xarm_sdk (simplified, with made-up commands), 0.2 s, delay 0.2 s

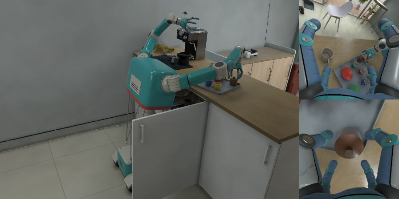R 614 -255 922, -1 0 -100, 97 -24 -1, 73, tips 0 -43 123, 43 0 123, 0 43 123, -43 0 123. L 491 163 1240, 84 -48 -24, 10 -31 95, 120, tips 0 67 123, 66 0 123, 0 -66 123, -67 0 123. Base. Camera -784 -1697 1618, 39 82 -43, 91 -42 3
right.set_servo_cartesian([613.6, -254.9, 922.3, -179.6, -0.1, 75.9])
right.set_gripper_position(492)
right.move_thumb(0.0, -43.3, 122.9)
right.move_index(43.0, 0.0, 122.9)
right.move_middle(0.0, 43.2, 123.1)
right.move_ring(-43.3, 0.0, 123.1)
left.set_servo_cartesian([490.9, 162.5, 1239.9, 104.5, -12.5, 57.1])
left.set_gripper_position(807)
left.move_thumb(0.0, 66.7, 123.1)
left.move_index(66.3, 0.0, 123.4)
left.move_middle(0.0, -66.3, 123.1)
left.move_ring(-66.7, 0.0, 123.3)
base.move(0.0, 0.0, 0.0)

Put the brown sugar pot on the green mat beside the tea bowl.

right.set_servo_cartesian([614.5, -254.8, 918.2, -179.6, -0.1, 75.9])
right.set_gripper_position(495)
right.move_thumb(0.0, -43.4, 122.9)
right.move_index(43.4, 0.0, 123.0)
right.move_middle(0.0, 43.5, 123.1)
right.move_ring(-43.7, 0.0, 123.1)
left.set_gripper_position(808)
left.move_thumb(0.0, 66.7, 123.2)
left.move_index(66.6, 0.0, 123.3)
left.move_middle(0.0, -66.7, 123.0)
left.move_ring(-66.3, 0.0, 123.2)
